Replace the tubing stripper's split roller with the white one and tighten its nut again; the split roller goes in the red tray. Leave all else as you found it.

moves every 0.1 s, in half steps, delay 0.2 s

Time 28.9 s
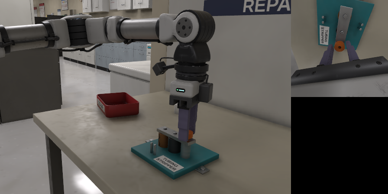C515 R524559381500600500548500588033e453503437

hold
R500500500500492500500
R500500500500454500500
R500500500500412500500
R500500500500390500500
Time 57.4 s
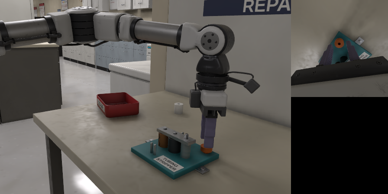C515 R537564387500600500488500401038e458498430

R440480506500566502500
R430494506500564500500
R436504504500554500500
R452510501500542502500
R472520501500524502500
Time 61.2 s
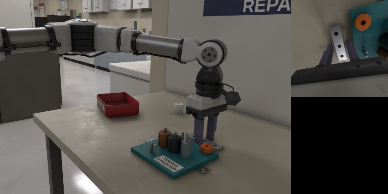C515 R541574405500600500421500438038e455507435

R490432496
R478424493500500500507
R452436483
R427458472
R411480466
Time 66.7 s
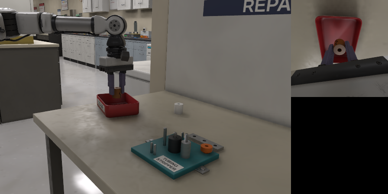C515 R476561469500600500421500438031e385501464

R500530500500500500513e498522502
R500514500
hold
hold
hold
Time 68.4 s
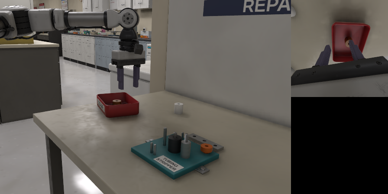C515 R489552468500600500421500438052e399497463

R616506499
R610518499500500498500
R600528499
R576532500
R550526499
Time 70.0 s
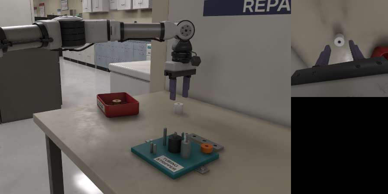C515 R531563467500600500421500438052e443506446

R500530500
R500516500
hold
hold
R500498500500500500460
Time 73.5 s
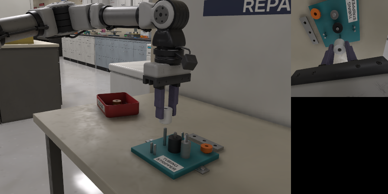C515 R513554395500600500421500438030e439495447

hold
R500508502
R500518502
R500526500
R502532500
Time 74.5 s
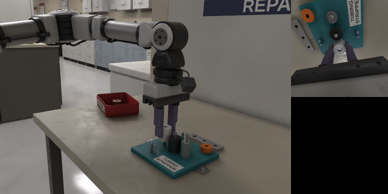C515 R513565395500600500421499438030e440500448

hold
hold
R500500500500500500512
hold
hold
hold
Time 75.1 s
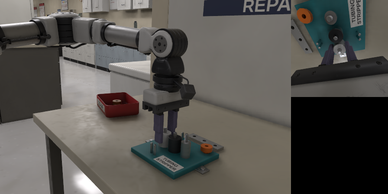C515 R513568395500600500421500438038e440502448

R500488500
R500466500
R514448506
R538444515
R567458524
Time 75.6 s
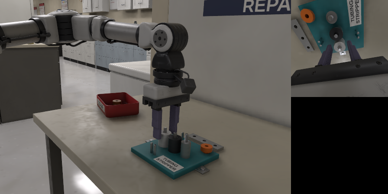C515 R514563395500600500421500438042e440500448

R591482532
R597504533
R593520534
R569530526
R538536515
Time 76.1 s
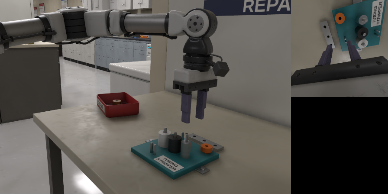C515 R533557402499600499421499438042e449498440

R514532506
hold
hold
R500500500
hold
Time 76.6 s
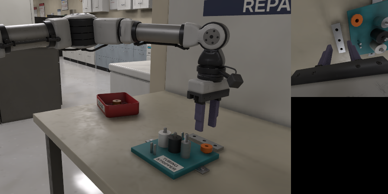C515 R541564405499600500421499438042e455503434

hold
R500514500
R500528500500502500500
R500540500
R500540500
R500532500
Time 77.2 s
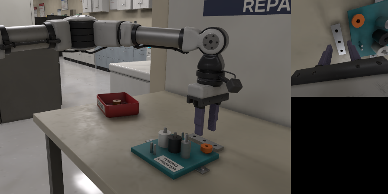C515 R541569405500600500421500439042e455505435

R500522500
R500512500
hold
hold
R500500500500500500460
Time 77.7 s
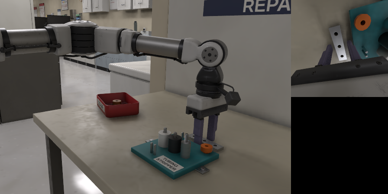C515 R541574405500600500421500439042e455508435

R500500500500500500460
R500500500500500500460
hold
R500500500500500500466
hold
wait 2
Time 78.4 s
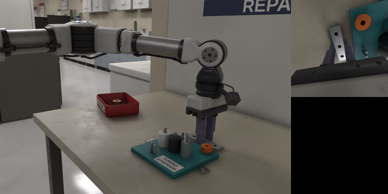C515 R541574405500600500421500439025e455508435

R500476500
R500450500
R494420496
R484408488
R459422469
R435450450
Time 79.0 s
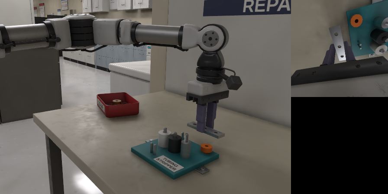C515 R539560404500600500421500439025e454500435

R422478440
R422492440500498500500
R437502452
R455506467
R476512483
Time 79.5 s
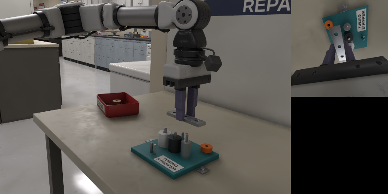C515 R523553391501600501421501438025e447495440

R492516492
R500512498
hold
hold
hold
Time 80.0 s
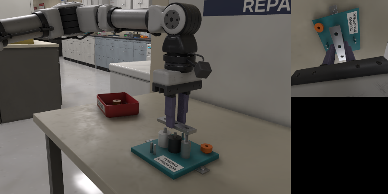C515 R519555388500600500421500438025e446495442

R500502500
R500506500
R500508500
R500510500
R500510500
R500510500
R500510500
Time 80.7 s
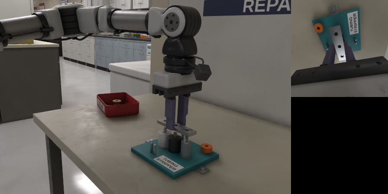C515 R519557388500600500421500438025e446496442

R500510500
R500510500
R500510500
R500512500
R500510500
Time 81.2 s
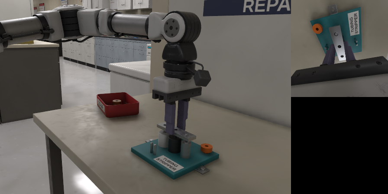C515 R519560388500600500421500438025e446497442

R500508500
hold
hold
R500500500500500500513
hold
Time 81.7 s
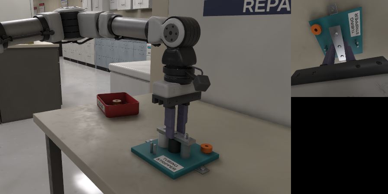C515 R519562388500600500421500438025e446498442

hold
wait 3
R500498500
R500480500
R506464500
R536462497500494500500
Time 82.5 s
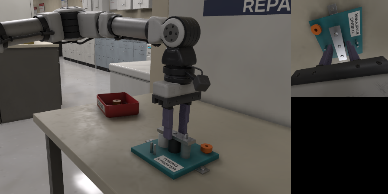C515 R519561388500600500421500438038e446497442

R566474494500486500500
R582492494500482500500
R578506494500480500500
R554520497500482500500
R526528497500486500500
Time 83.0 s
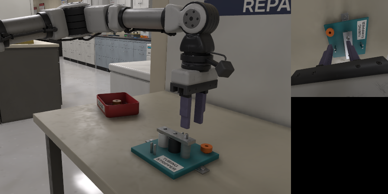C515 R532555387500600500428500431038e456496432

R508522500
R502508500500498498500
R500500500
hold
hold
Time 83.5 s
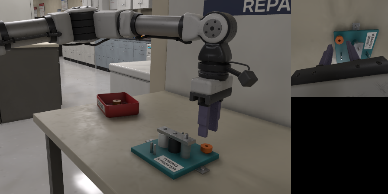C515 R537559387500600500434500425038e458499430

hold
R500514500
R500530500
R500542500
R502544500
R502536500
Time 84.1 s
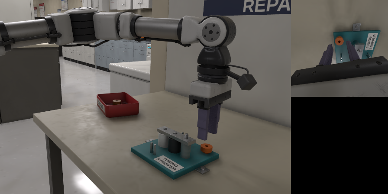C515 R537563387500600500434500425038e458501431

R500526500
R500514500
hold
R500500500
R500500500500500500462
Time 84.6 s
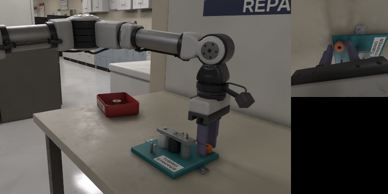C515 R537570387500600500434500425038e458504431

hold
hold
hold
hold
hold
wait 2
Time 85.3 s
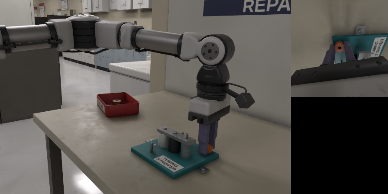C515 R537570387500600500434500425025e458504431

R500480500500496500500
R498456500500492500500
R496432500500488500500
R490422496500484500500
R466436485500482500500e484472512
R441460474500480500500e475480525
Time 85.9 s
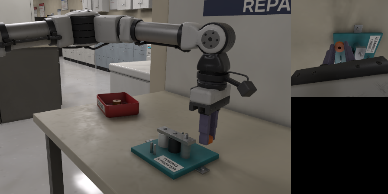C515 R537560387500600500439500421025e457497431

R439486474500482500500e475484525
R453498479500488502500
R474510489500494502500
R490514494
hold
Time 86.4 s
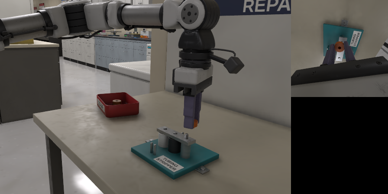C515 R526553382500600500450500413025e452494435

hold
R500500500
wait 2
R500502500
R500506500
R500508500
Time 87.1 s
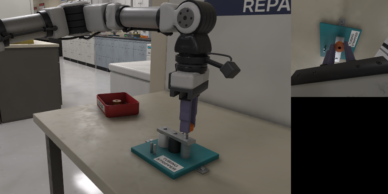C515 R524555381500600500451500413025e452495436

R500508500
R500508500
R500508500
R500508500
R500508500
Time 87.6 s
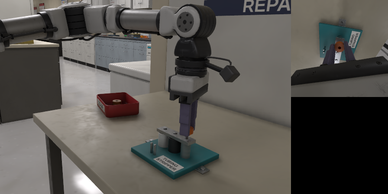C515 R524557381500600500451500413025e452496436

R500508500
R500500500
hold
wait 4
R500500500500506500500
R500500500500544500500
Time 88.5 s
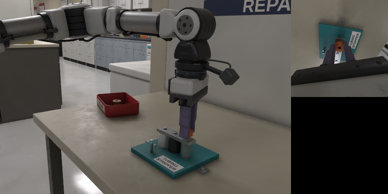C515 R524558381500600500451500413025e452496436

R500500500500584500500
R500502500500604500500
R500502500500608500500
R500502500502610500500
R500500500502610500500
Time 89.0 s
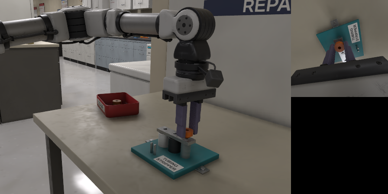C515 R524558381500600500407500464025e452498437

R502500500502610502500
R502500500502610500500
R502500500502610500500
R502500500502610500500
R502502500502610500500
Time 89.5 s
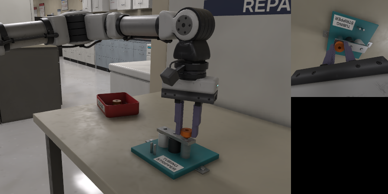C515 R524558381500600500419500558025e453501437

R502502500502610500500
R502502500502610500500
R502502500502610500500
R502500500502610500500
R502500498502602500511
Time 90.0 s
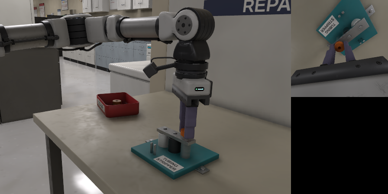C515 R524558381500600499504501600025e453503437

R502500498502566500500
hold
R502500498502506498500
hold
hold
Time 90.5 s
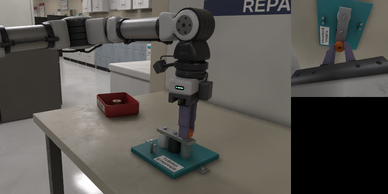C515 R524558381500600499551501586025e453504437

R502500498502498500500
hold
hold
hold
R500500500500454500500
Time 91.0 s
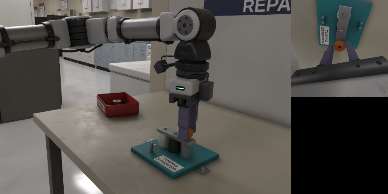C515 R524558381500600500551500586036e453504437

R500500500500408498500e500500500
R500500500500386498500
R500500500498384500500
R500500500498382500500
R500500500500384500500
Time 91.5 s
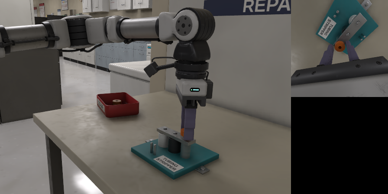C515 R524558381500600500491500600036e453504437

R500500500500384500500
R500500500498384498500
R500500500498384498500
R500500500500384500500
R500500500500384500500
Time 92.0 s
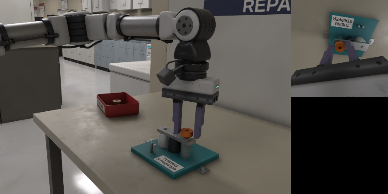C515 R524558381500600500405500532036e452500437

R500500500498384500500
R500500500498384498500
R500500500500384498500
R500500500500384500500e500492498
R500500500498384500500
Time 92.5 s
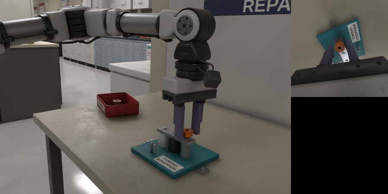C515 R524558381500600500418500442036e452498436

R500500500498384500500
R500500500500384500500
R500500500500384498500
R500500500500384498500
R500500500500384500500
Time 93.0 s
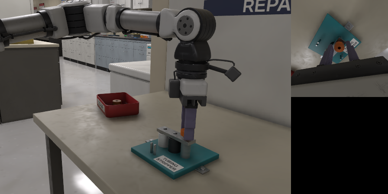C515 R524558381500600500509500400036e452494436

R500498500498384500500
R500500500498384500500
R500500500500384500500
R500500498500384500500
R500500500500384498500
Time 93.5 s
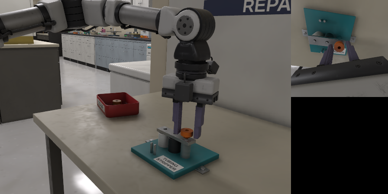C515 R524558381500600500595500468036e451488434

R500500500500384498500
R500500500500392500500
R500500498498430500500
Re500502502
R500500502500496500500
